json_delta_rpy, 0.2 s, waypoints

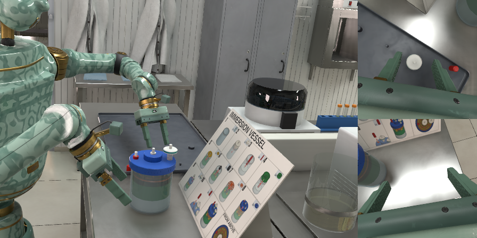R 557 -235 1042, 57 30 -76, 47 -88 0, 110. L 486 236 971, 41 -33 -85, -63 -78 -1, 58. Base. Camera 900 -1082 1522, -24 92 -31, 96 28 9

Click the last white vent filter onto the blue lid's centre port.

{"right": {"position": {"x": -0.1, "y": -0.1, "z": 0.0}}, "left": {"position": {"x": -0.9, "y": 0.3, "z": -6.5}, "rotation": {"roll": 0.1, "pitch": 0.1, "yaw": -0.1}}}
